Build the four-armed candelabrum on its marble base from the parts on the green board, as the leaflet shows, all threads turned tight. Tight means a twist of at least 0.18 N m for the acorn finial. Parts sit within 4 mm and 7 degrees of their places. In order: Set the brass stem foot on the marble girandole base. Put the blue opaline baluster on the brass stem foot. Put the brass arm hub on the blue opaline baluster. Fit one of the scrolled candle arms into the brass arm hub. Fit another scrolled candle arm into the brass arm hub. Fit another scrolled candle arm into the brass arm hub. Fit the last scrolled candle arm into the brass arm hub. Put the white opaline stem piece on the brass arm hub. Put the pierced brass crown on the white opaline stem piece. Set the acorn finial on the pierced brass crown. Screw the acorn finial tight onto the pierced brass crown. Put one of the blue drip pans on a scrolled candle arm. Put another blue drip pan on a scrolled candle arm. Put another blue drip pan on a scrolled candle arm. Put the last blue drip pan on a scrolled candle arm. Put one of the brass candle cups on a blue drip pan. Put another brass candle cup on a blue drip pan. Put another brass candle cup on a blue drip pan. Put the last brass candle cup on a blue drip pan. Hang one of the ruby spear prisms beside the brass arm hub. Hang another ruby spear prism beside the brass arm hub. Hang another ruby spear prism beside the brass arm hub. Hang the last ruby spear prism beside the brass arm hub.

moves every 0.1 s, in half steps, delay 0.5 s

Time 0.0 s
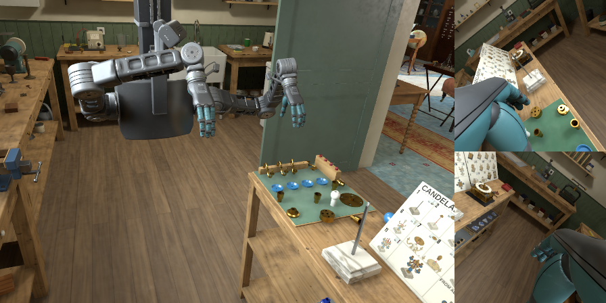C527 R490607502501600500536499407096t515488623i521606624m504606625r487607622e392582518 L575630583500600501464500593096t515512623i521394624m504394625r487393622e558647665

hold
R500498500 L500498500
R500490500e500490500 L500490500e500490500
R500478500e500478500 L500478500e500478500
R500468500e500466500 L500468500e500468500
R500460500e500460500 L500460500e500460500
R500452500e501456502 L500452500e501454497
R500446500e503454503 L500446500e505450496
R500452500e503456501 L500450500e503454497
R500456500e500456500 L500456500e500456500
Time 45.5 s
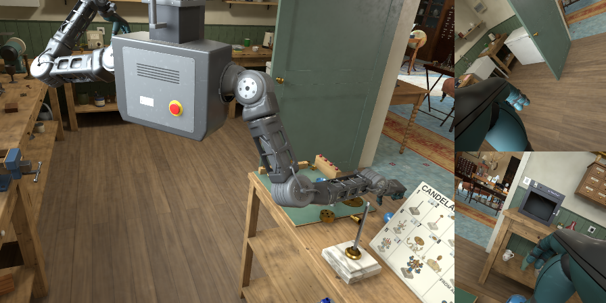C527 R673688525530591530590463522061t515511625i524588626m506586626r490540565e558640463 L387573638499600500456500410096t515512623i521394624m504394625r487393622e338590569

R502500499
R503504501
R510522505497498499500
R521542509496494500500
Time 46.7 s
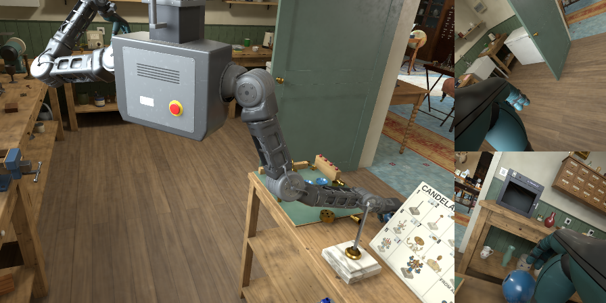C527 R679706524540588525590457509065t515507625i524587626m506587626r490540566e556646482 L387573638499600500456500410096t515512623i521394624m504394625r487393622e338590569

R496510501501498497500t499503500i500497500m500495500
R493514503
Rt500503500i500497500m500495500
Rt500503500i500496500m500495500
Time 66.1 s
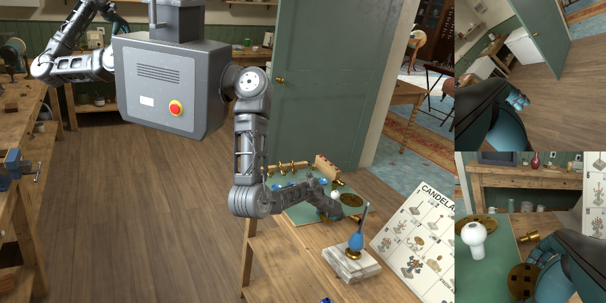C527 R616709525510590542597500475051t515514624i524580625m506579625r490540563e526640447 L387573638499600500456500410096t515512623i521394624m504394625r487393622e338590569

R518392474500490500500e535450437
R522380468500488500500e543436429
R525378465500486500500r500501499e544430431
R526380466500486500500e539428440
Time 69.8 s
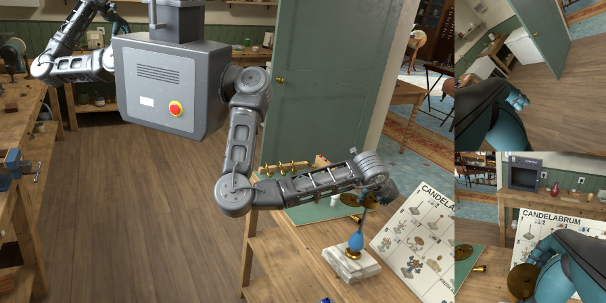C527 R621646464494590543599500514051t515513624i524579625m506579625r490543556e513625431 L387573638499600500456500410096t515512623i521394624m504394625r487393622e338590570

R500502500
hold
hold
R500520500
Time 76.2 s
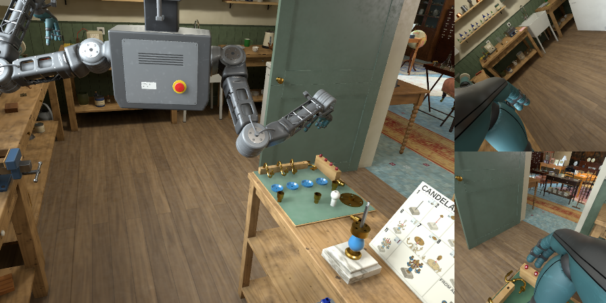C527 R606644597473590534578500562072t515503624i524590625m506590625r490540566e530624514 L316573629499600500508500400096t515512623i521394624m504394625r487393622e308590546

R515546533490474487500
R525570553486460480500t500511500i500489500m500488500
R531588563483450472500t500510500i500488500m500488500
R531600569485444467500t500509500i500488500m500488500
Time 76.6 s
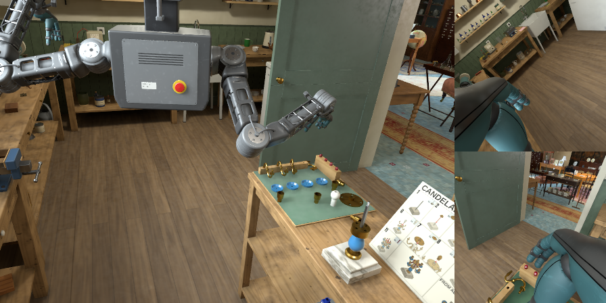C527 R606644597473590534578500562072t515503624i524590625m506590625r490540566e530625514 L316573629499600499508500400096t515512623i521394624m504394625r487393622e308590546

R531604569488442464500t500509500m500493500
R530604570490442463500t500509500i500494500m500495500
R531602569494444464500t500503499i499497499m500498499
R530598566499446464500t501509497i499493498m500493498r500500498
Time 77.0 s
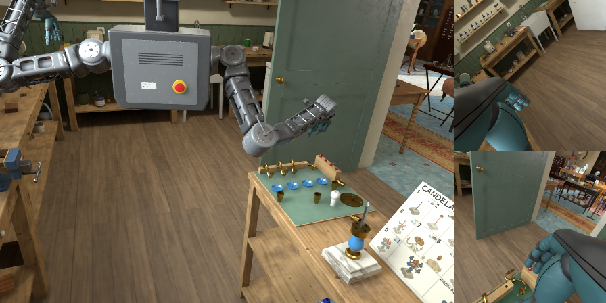C527 R609655605477595522563498578046t515516625i524577626m506577625r490540566e537625517 L316573629499600499508499400096t515512623i521394624m504394625r487393622e308590546

R527592558501450465500t500503499i500498499m500498499r500500499
R522572545504460473500t501510498i500495499m500496499r500500498
R516550530503472481500t501516496i499493499m500494498r500500497
R508526514502484489500t499497501i500503501m500502501r500500501
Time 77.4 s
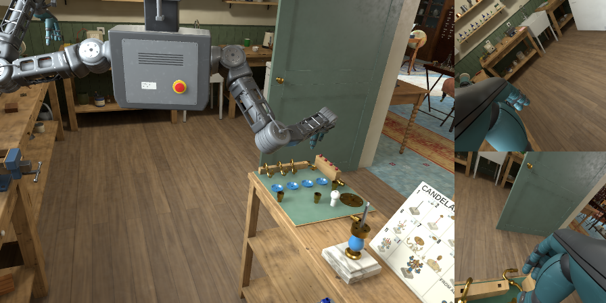C527 R616677619495600507524494597024t515527625i524566626m506566625r490540566e550627528 L316573629499600499508499400096t515512623i521394624m504394625r487393622e308590546

Rt499491503
hold
R500500500
R501502502
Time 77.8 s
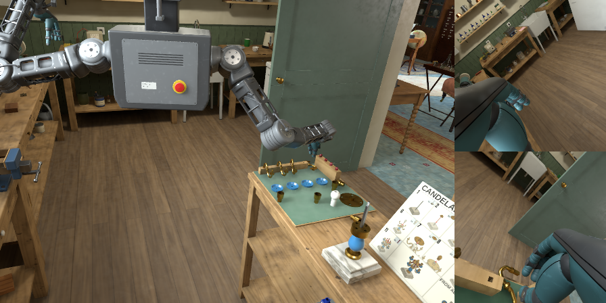C527 R622694630514599510491491599011t516535622i523560624m506562624r490540564e556631542 L316573629499600499508500400096t515512623i521394624m504394625r487393622e308590546

R496518506499502503500
R492536507
R489548511499502503500
R491548510499504503500
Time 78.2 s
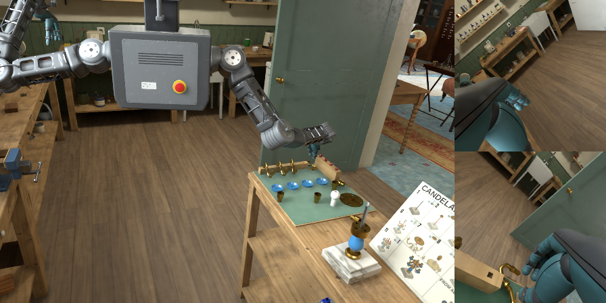C527 R623696631517598512485491599019t515530624i524564625m506564625r490540566e557632544 L316573629499600499508500400096t515512623i521394624m504394625r487393622e308590546

R497540508
R500530504
R501518502
hold
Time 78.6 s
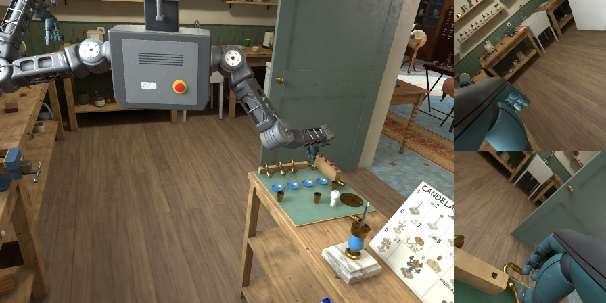C527 R622701633515598511487491599020t515529625i524564625m506564625r490540566e557633546 L316573629499600500508500400096t515512623i521394624m504394625r487393622e308590546

hold
hold
hold
hold
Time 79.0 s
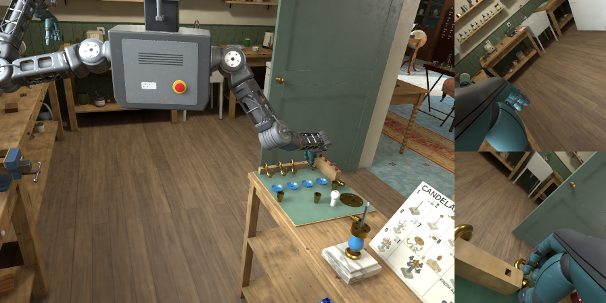C527 R621709634514598510488491599020t515529625i524564625m506564625r490540566e556635551 L316573629499600500508500400096t515512623i521394624m504394625r487393622e308590546

hold
hold
hold
R500502500500498500500
R500504500
R500506500
R499500498
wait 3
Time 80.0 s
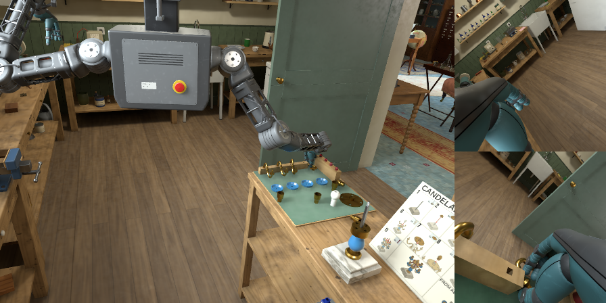C527 R621709634515598510488491599020t515529625i524564625m506564625r490540566e556635551 L316573629499600500508500400096t515512623i521394624m504394625r487393622e308590546

hold
hold
R500502500t500506499i500496500m500496500
R500504500t500506500
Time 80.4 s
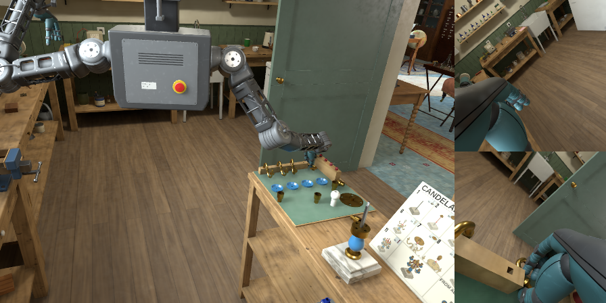C527 R621709634514598510487492599020t515529625i524564625m506564625r490540566e556635551 L316573629499600500508500400096t515512623i521394624m504394625r487393622e308590546

Ri500496500m500496500
Rt500504500i500496500m500496500
Rt500505500i500495500m500496500
Rt500501500i500501500m500496500
Rm500496500
Rm500495500
Rt501507498i500496499m500499499
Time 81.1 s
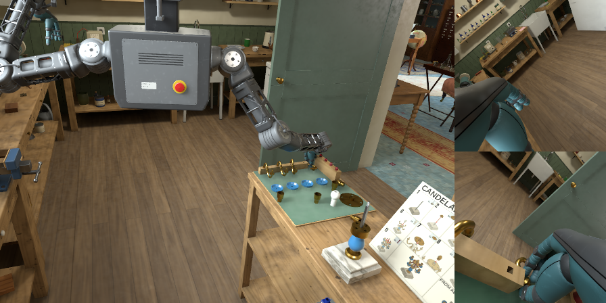C527 R621710634514598510487491599012t515534625i524561625m506560625r490540566e556635551 L316573629499600500508500400096t515512623i521394624m504394625r487393622e308590546

Rt501510497i499494499m500499498r500500499
Ri499495499r500500498
Rt501510497m500497499r500500497
Rt502510497i499495498m500496499
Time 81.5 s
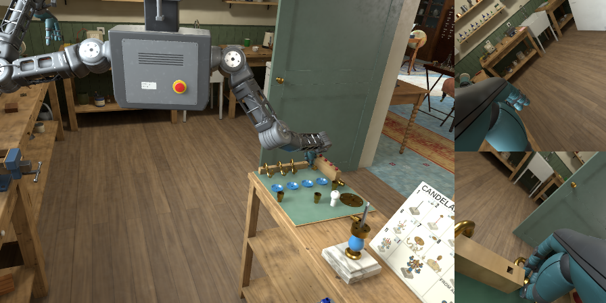C527 R621710634515598510487492599008t515535625i524561626m506556625r490540566e556635551 L316573629499600500508500400096t515512623i521394624m504394625r487393622e308590546

Rt502511496i499494498r500501498
Rt502512496m500496498r500501498
Rt502513496i499493498m499495498r500501498
Rt502514496r500501498
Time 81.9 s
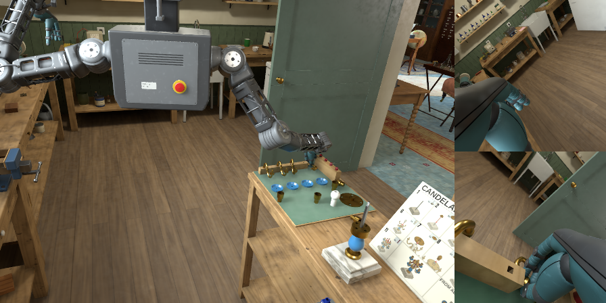C527 R621710634515598510487492599006t514536624i524559626m506556624r490540565e556635551 L316573629499600500508500400096t515512623i521394624m504394625r487393622e308590546

Rt502515495i499492497m499494497r500501498
Rt503516494
Rt503517494i498491497m500494497r500500498
Rt503518493i498491497
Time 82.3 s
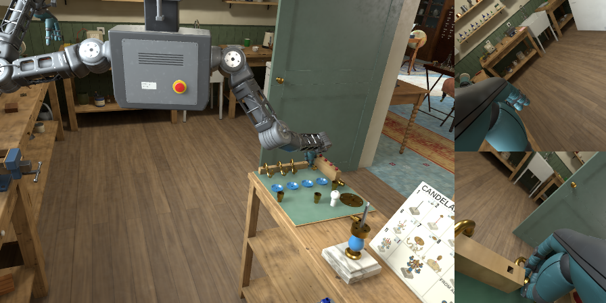C527 R621710634515598510487491599005t514537624i524559625m506555625r490541561e556635551 L316573629499600500508500400096t515512623i521394624m504394625r487393622e308590546

Rt503519493i498490497m500493497
Rt503520492i498489496m500492496
Rt504521492r500501499
Rt504522491i498488495m499491495
hold
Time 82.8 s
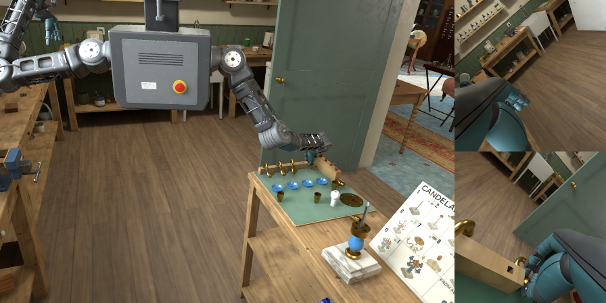C527 R621710634515598510487491599004t514537624i524559625m506555624r490542559e556635551 L316573629499600500508500400096t515512623i521394624m504394625r487393622e308590546

hold
R498494501
R498486501
R500480500r500500499
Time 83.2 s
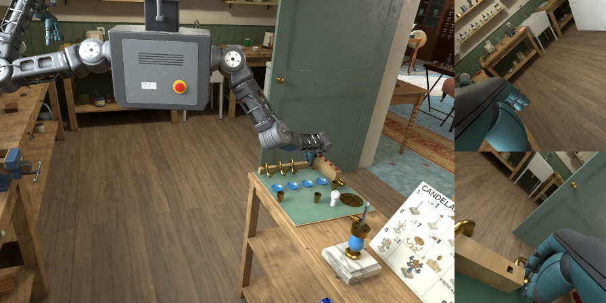C527 R621710634515598510487491599004t514538624i524559625m506555625r490542558e556635551 L316573629499600500508500400096t515512623i521394624m504394625r487393622e308590546

R503478501
R502480499
R500480500
R500480500
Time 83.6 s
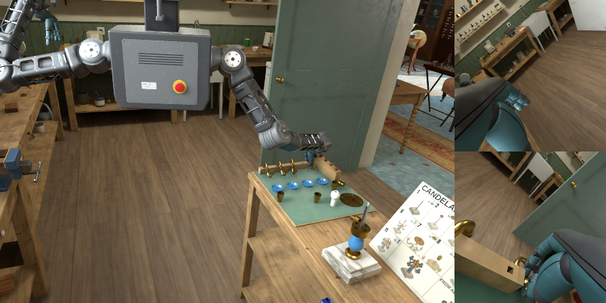C527 R621709634514598510487492599004t514538624i524559625m505555624r490543557e556635551 L316573629499600500508500400096t515512623i521394624m504394625r487393622e308590546

R502480499
R502480499
R500482500
R500488500
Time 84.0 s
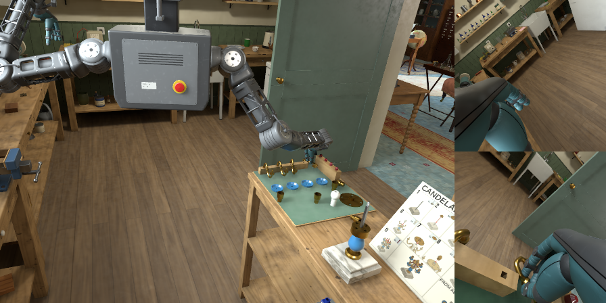C527 R621705634515598510487492599004t514538624i524559625m505555624r490543556e556634549 L316573629499600500508500400096t515512623i521394624m504394625r487393622e308590546

R500496500
hold
hold
hold
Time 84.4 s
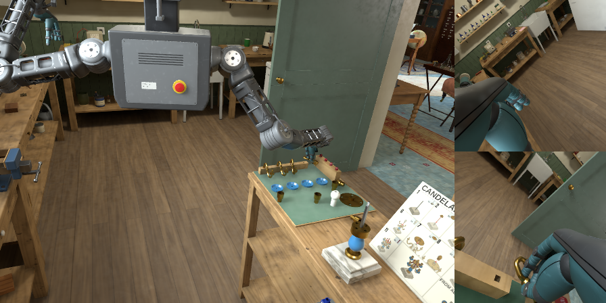C527 R621701634515598510487492599004t514538624i524559625m505555624r490543556e557633547 L316573629499600500508500400096t515512623i521394624m504394625r487393622e308590546

hold
hold
R499500503
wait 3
R500476494t505522491i497487495
R496452484500498500500
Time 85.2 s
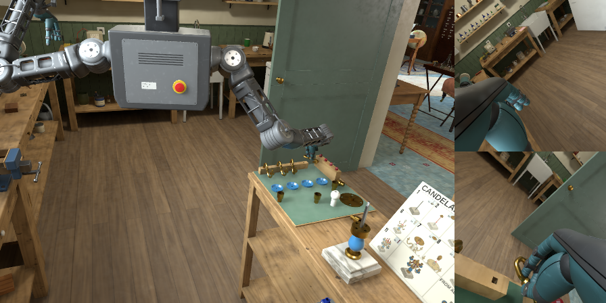C527 R621700634515598510487491599004t514538624i524559625m505555624r490543556e557633547 L316573629499600500508500400096t515512623i521394624m504394625r487393622e308590546

R489442455499492498500
R479448424501486497500
R471462398503484497500
R466476385505482496500
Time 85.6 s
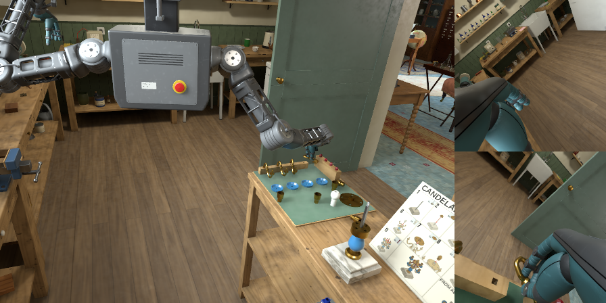C527 R621700634515598510487491599004t514538624i524559625m505555624r490543556e557633547 L316573629499600500508500400096t515512623i521394624m504394625r487393622e308590546

R466488380505480496500
R465496378505480496500
R467500378503480497500
R465500376503480497500
